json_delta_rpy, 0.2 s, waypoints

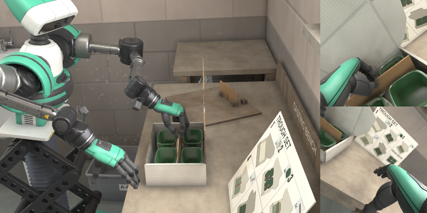R 385 -475 164, 0 0 -100, 100 0 0, 96, tips 15 -12 123, 21 106 124, 4 106 125, -13 107 122, -28 104 102. L 542 -142 117, 21 -2 -98, -98 7 -21, 0, tips 15 -41 123, 23 -53 125, 6 -52 125, -10 -42 56, -22 -42 51. Base. Camera 634 -1414 832, -11 90 -43, 99 9 -6

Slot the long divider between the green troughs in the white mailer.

{"right": {"position": {"x": -0.1, "y": 0.0, "z": 0.0}}, "left": {"position": {"x": 0.2, "y": -0.1, "z": -23.4}, "thumb": {"thumb_x": 4.3, "thumb_y": -36.1, "thumb_z": -21.9}, "index": {"index_x": -4.0, "index_y": 20.5, "index_z": -10.3}, "middle": {"middle_x": -2.0, "middle_y": 19.5, "middle_z": -12.9}, "ring": {"ring_x": -0.1, "ring_y": -0.2, "ring_z": -0.3}, "little": {"little_x": 0.3, "little_y": 0.0, "little_z": 0.0}}}
